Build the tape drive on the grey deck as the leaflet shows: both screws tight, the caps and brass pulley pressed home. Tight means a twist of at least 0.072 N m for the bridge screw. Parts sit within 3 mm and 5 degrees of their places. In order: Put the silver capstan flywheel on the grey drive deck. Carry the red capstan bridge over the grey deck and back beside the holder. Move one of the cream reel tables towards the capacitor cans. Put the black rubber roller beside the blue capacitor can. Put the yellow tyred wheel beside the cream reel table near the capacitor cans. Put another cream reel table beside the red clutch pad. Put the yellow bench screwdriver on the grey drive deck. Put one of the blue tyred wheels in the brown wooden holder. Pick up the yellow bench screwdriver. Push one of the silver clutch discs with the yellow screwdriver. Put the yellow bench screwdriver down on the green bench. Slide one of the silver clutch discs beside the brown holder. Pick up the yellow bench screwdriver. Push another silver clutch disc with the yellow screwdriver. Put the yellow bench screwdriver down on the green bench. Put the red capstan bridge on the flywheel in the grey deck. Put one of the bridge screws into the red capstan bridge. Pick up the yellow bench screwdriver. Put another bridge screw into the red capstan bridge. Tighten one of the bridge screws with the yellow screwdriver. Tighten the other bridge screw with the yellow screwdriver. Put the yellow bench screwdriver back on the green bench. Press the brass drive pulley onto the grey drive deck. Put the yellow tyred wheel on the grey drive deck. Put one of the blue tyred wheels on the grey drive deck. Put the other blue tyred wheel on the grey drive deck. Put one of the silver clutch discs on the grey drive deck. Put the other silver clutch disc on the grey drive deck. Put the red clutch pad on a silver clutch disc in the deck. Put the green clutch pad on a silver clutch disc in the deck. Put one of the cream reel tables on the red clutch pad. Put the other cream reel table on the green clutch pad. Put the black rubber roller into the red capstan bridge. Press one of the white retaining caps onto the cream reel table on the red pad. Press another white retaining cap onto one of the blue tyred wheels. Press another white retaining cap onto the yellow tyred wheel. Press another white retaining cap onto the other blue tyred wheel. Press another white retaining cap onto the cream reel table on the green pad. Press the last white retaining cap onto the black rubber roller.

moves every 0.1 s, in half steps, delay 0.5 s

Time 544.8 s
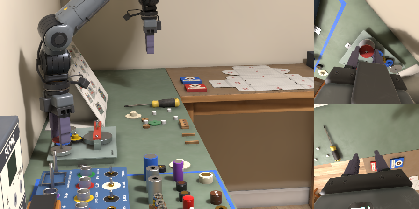C515 R491590758500600500491500600046e481486828 L433617579500600501443500582043e487499591

L497512499
L497512499
L497510499
L497508499
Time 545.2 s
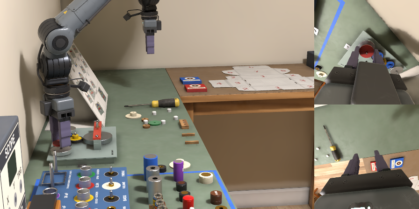C515 R491590758500600500491500600046e481486828 L433620579500600501443499582043e485500594

hold
hold
L499500498500500500500
hold
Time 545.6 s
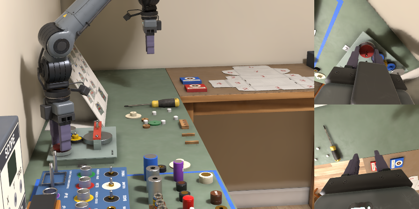C515 R491590758500600500491500600046e481486828 L433623579500600501443500582043e482501599

hold
hold
hold
hold
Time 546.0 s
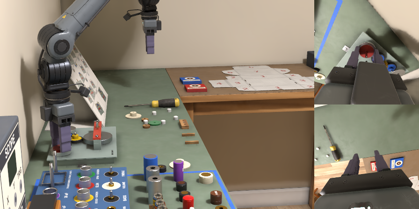C515 R491590758500600500491500600046e481486828 L433623579501600501443500582043e481501600

hold
hold
hold
L500500500500500500510
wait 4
L500500500
L500492500
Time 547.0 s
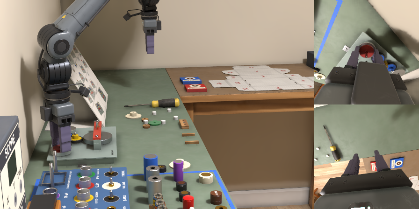C515 R491590758500600500491500600046e481486828 L433623579501600501443499582043e481501600

L500474500498500501500
L501462497
L509454507
L519446529501504502500
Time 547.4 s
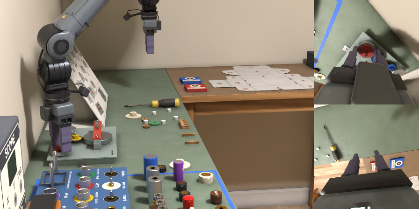C515 R491590758500600500491500600046e481486828 L433623579501600501443499582053e481501600

L535446542500508500503
L549468561500512500500
L556492580502516499500
L564506585502516499500
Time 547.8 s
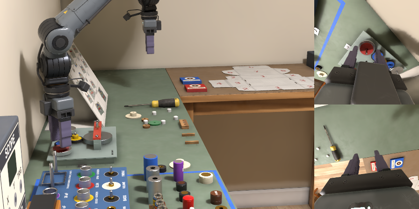C515 R491590758500600500491500600046e481486828 L433618579500600500443500582053e487500592

L563506583500514500500
L564506580500514500500e529502493
L563508583502516499500
L562508579502516499500
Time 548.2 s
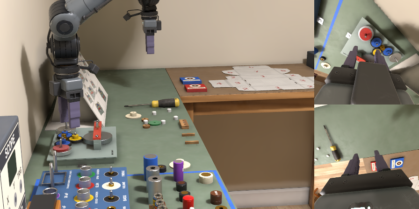C515 R491590758500600500491500600046e481486828 L440608588500600499447500585053e501496580

L563508581500516500500
L563506581500516500500
L563506581500514500500
L564508580500514500500
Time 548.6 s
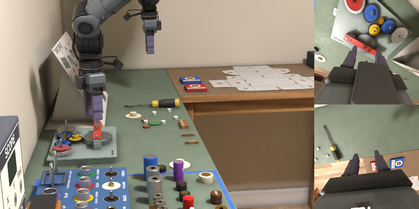C515 R491590758500600500491500600046e481486828 L456609608500600499459500591056e511497578

L563508581500516500500
L562506579500516500500e510520520
L562506579500516500500e508520521
L559510576500514500500
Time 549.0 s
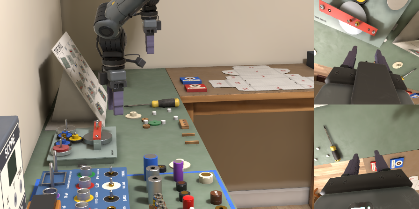C515 R491590758500600500491500600046e481486828 L469611624500600500469500595056e515499579

L554516569502512499500
L537530548502508499500
L520540525500506500500
L508534510
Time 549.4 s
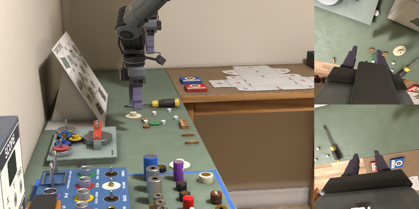C515 R491590758500600500491500600046e481486828 L485612644500600499482501598056e519505585

L501520504
L499510498
hold
hold
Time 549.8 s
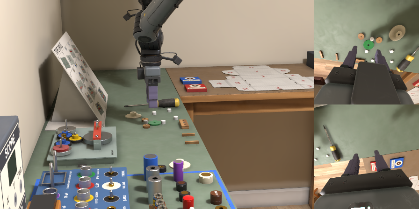C515 R491590758500600500491500600046e481486828 L495618657500600500490500600056e520511591

hold
hold
L501522502
L501542504
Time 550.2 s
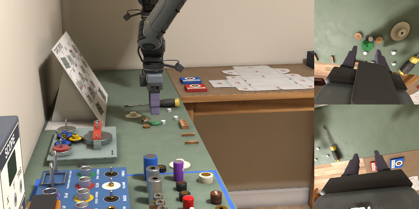C515 R491590758500600500491500600046e481486828 L496622658500600500491500600056e520511592

L501542504
L500532500e489510515
L499522498
L500512500
L500506500
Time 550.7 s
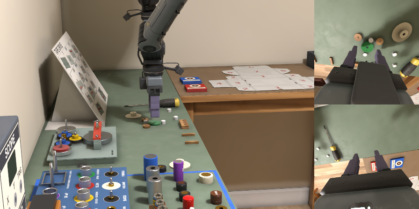C515 R491590758500600500491500600046e481486828 L496625658500600500491500600056e519512593

L500504500
hold
hold
L500500500500500500460
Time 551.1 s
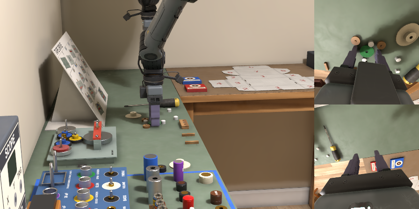C515 R491590758500600500491500600046e481486828 L496632658500600500491500600056e518515597

L500500500500500500460
L500500500500500500460
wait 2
L500500500500500500460
L498500501500500500490
L498500501500500500490
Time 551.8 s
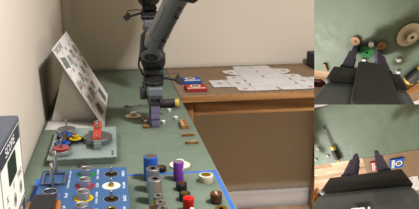C515 R491590758500600500491500600046e481486828 L496632658500600500491500600056e518515597

L500500500500500500490
hold
hold
hold
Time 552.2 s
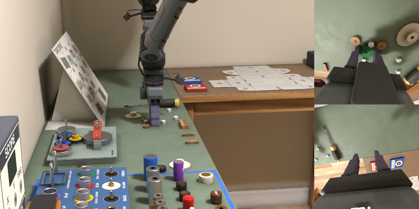C515 R491590758500600500491500600046e481486828 L496632658500600500491500600043e518515597

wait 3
L498472501
L495444498
L480430486
L459428477
L435448465e481480477
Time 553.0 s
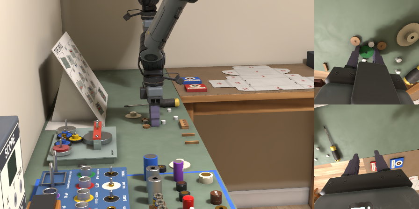C515 R491590758500600500491500600046e481486828 L496632658500600500491500600043e518515598

L419472456e467484487
L412484454
L414490453
L414494453
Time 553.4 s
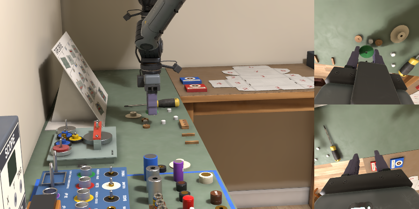C515 R491590758500600500491500600046e481486828 L492620656500600500491500600043e519512592

L411492452
L411492452
L412492454e453490505
L412492454e450488508
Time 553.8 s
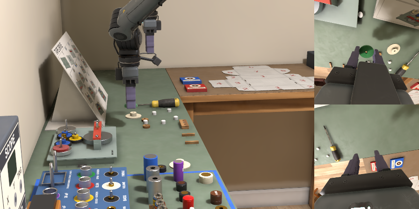C515 R491590758500600500491500600046e481486828 L475613647500600500491500600043e513508589

L411492452e453488511
L417492454e454490515
L424494458e455490517
L441508469e461494521
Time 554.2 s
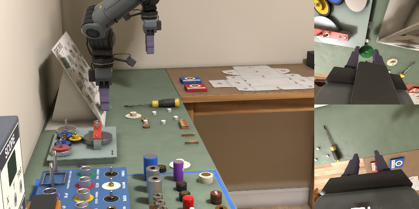C515 R491590758500600500491500600046e481486828 L453612635500600500491500600043e502506590

L460520479e471500524
L481524490499500503500e486504518
L495518498
L500510500
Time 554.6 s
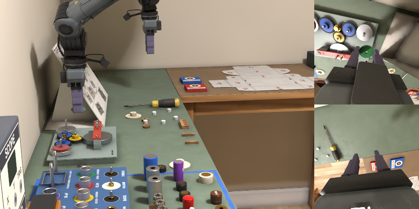C515 R491590758500600500491500600046e481486828 L434610625500600500491500600043e491504594

L500504500
hold
hold
hold
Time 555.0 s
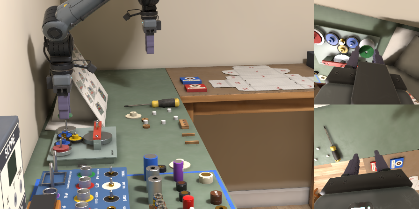C515 R491590758500600500491500600046e481486828 L429614622499600500491500600043e487504598

hold
L503502501
L503506501
L501508502
L500510500
L500512500
L500512500
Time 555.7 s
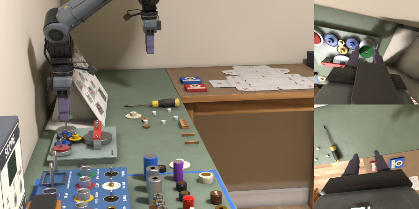C515 R491590758500600500491500600046e481486828 L429615623499600500491500600043e487504598

L499512498
L499510498
L499510498
L499512498
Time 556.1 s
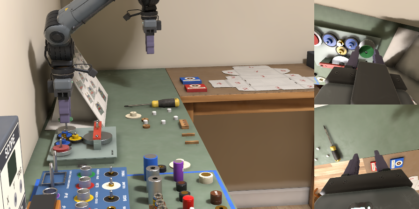C515 R491590758500600500491500600046e481486828 L429617623499600500491500600043e487505599

L499512498
L499510498
L499510498
L499512498
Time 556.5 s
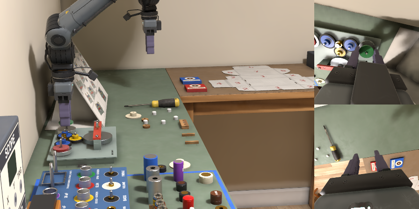C515 R491590758500600500491500600046e481486828 L429619623499600500491500600043e487506601

L499510498
hold
L499502498
hold
